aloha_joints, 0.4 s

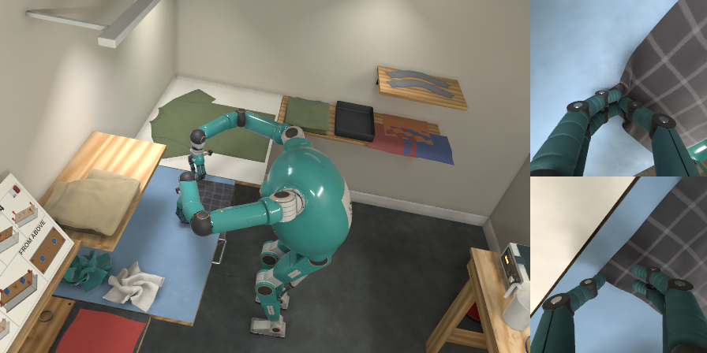R joints 93 54 -61 98 84 -94 -72, 520 -142 845, -1 0 -100, -71 70 0, 36, tips 0 -27 145, 12 26 146, -12 26 146. L joints 100 57 -76 104 -93 83 -67, 495 134 818, 0 0 -100, -72 -70 0, 0, tips 0 9 146, 12 -4 147, -12 -3 146. Torso joints 402. Base. Camera 124 1560 2351, 3 -77 -64, -98 -14 13
[1.738, 1.002, -1.320, 1.816, -1.631, 1.448, -1.165, 0.00, 0.000, 0.009, 0.146, 0.012, -0.004, 0.147, -0.012, -0.003, 0.146, 1.630, 0.946, -1.065, 1.709, 1.461, -1.647, -1.260, 0.29, 0.000, -0.027, 0.145, 0.012, 0.026, 0.146, -0.012, 0.026, 0.146, 0.402, 0.000, 0.000, 0.000]

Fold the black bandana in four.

[1.735, 1.001, -1.324, 1.815, -1.636, 1.446, -1.164, 0.00, 0.000, -0.016, 0.131, 0.012, 0.015, 0.136, -0.012, 0.013, 0.137, 1.613, 0.939, -1.073, 1.710, 1.443, -1.632, -1.256, 0.29, 0.000, -0.027, 0.145, 0.012, 0.026, 0.146, -0.012, 0.026, 0.146, 0.401, 0.000, 0.000, 0.000]
